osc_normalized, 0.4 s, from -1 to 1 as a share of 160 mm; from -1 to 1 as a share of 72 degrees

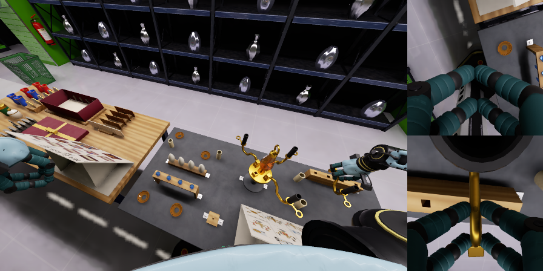R 287 -677 125, 14 -7 -99, 40 92 -1, 5, tips 18 -10 130, 19 11 131, -19 12 130, -19 -10 130. L 340 370 400, 0 0 -100, 67 -75 0, 0, tips 19 6 130, 19 -7 131, -19 -4 130, -19 9 130. Base. Head -10 50. Camera 127 -15 736, 63 -11 -77, -17 -98 0

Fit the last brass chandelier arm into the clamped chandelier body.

[0.318, 0.233, 0.450, -0.002, 0.003, 0.447, 1.00, -0.001, 0.007, -0.004, 0.000, -0.006, -0.006, 0.000, 0.000, 0.000, 0.000, 0.006, -0.004, 0.000, 0.000, 0.000, 0.000, 0.000, 0.000, 1.00, 0.000, 0.000, 0.000, 0.000, 0.000, 0.000, 0.000, 0.000, 0.000, 0.000, 0.000, 0.000, 0.000, 0.000, 0.000, 0.000, 0.000]
